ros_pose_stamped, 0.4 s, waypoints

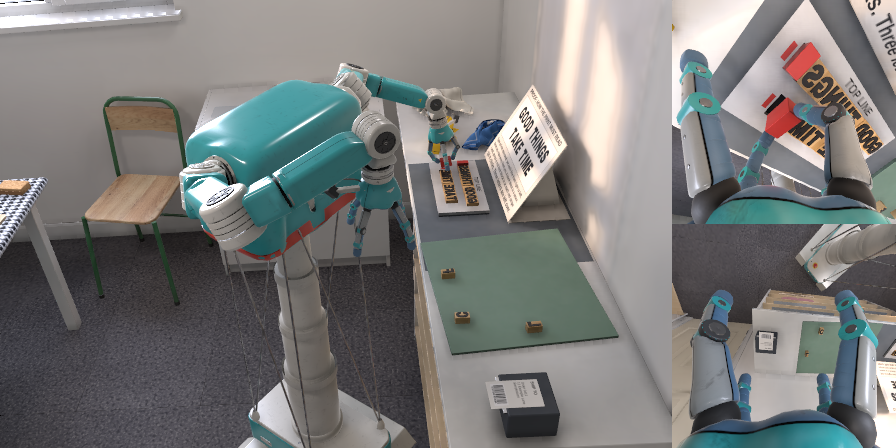R 446 -183 489, -1 0 -100, 0 100 0, 126, tips 0 -73 123, 72 0 123, 0 72 123, -72 0 123. L 36 729 69, 18 6 -98, 78 61 18, 35, tips 0 23 123, 90 0 113, 0 -25 124, -90 0 113. Base. Camera 1110 -1042 1288, -55 60 -58, 77 63 -8
right_pose: {position: {x: 0.4462, y: -0.1827, z: 0.4886}, orientation: {x: 0.000, y: -1.000, z: -0.001, w: 0.003}}
right_gripper: {position: 0.1261}
right_thumb: {thumb_x: 0.0000, thumb_y: -0.0726, thumb_z: 0.1232}
right_index: {index_x: 0.0724, index_y: 0.0000, index_z: 0.1233}
right_middle: {middle_x: 0.0000, middle_y: 0.0724, middle_z: 0.1233}
right_ring: {ring_x: -0.0724, ring_y: 0.0000, ring_z: 0.1233}
left_pose: {position: {x: 0.0361, y: 0.7294, z: 0.0694}, orientation: {x: 0.439, y: 0.893, z: 0.068, w: 0.068}}
left_gripper: {position: 0.0348}
left_thumb: {thumb_x: 0.0000, thumb_y: 0.0233, thumb_z: 0.1232}
left_index: {index_x: 0.0904, index_y: 0.0000, index_z: 0.1134}
left_middle: {middle_x: 0.0000, middle_y: -0.0249, middle_z: 0.1237}
left_ring: {ring_x: -0.0899, ring_y: 0.0000, ring_z: 0.1133}
base: {forward: 0.0000, left: 0.0000, turn_left: 0.000}

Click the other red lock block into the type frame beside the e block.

right_pose: {position: {x: 0.4463, y: -0.1822, z: 0.4882}, orientation: {x: 0.000, y: -1.000, z: 0.000, w: 0.001}}
left_pose: {position: {x: 0.0354, y: 0.7257, z: 0.0508}, orientation: {x: 0.435, y: 0.895, z: 0.064, w: 0.078}}
left_gripper: {position: 0.0205}
left_thumb: {thumb_x: 0.0000, thumb_y: 0.0206, thumb_z: 0.1230}
left_index: {index_x: 0.0903, index_y: 0.0000, index_z: 0.1135}
left_middle: {middle_x: 0.0000, middle_y: -0.0205, middle_z: 0.1224}
left_ring: {ring_x: -0.0903, ring_y: 0.0000, ring_z: 0.1130}
base: {forward: 0.0000, left: 0.0002, turn_left: 0.001}
